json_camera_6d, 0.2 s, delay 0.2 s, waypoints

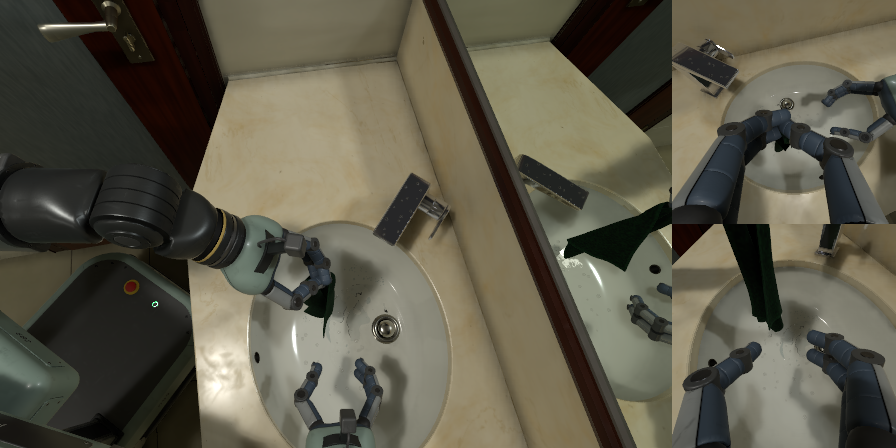R 4 231 561, -2 -53 85, 100 4 5, 50, tips 0 -34 146, 12 33 147, -12 33 147. L -25 75 490, 61 37 70, -16 92 -35, 0, tips 0 3 142, 12 -1 143, -12 -9 146. Camera 1451, 6 -34 -94
{"right": {"position": [0.004, 0.231, 0.561], "rotation": [0.056, -0.849, -0.526, 0.998, 0.035, 0.048], "gripper": 0.050, "thumb": [0.000, -0.034, 0.146], "index": [0.012, 0.033, 0.147], "middle": [-0.012, 0.033, 0.147]}, "left": {"position": [-0.025, 0.075, 0.490], "rotation": [0.776, -0.103, -0.623, -0.159, 0.923, -0.351], "gripper": 0.000, "thumb": [0.000, 0.003, 0.142], "index": [0.012, -0.001, 0.143], "middle": [-0.012, -0.009, 0.146]}}

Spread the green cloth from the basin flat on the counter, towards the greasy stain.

{"right": {"position": [0.004, 0.231, 0.561], "rotation": [0.056, -0.849, -0.526, 0.998, 0.035, 0.048], "gripper": 0.050, "thumb": [0.000, -0.035, 0.146], "index": [0.012, 0.033, 0.147], "middle": [-0.012, 0.033, 0.147]}, "left": {"position": [-0.026, 0.075, 0.491], "rotation": [0.776, -0.103, -0.623, -0.159, 0.923, -0.351], "gripper": 0.000, "thumb": [0.000, -0.016, 0.131], "index": [0.012, 0.011, 0.136], "middle": [-0.012, 0.012, 0.136]}}
